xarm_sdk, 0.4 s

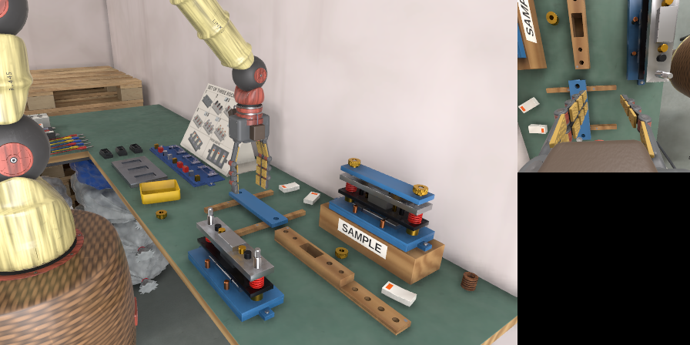R 502 197 156, 0 -1 -100, -96 -29 0, 70. Base. Camera 248 -696 570, 28 88 -38, 96 -29 2
arm.set_servo_cartesian([502.5, 196.8, 155.5, 179.8, -0.5, -73.3])
arm.set_gripper_position(449)
base.move(0.0, 0.0, 0.0)

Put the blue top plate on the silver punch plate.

arm.set_servo_cartesian([546.6, 285.9, 113.9, 180.4, 0.0, -73.3])
base.move(0.1, 0.0, 0.0)
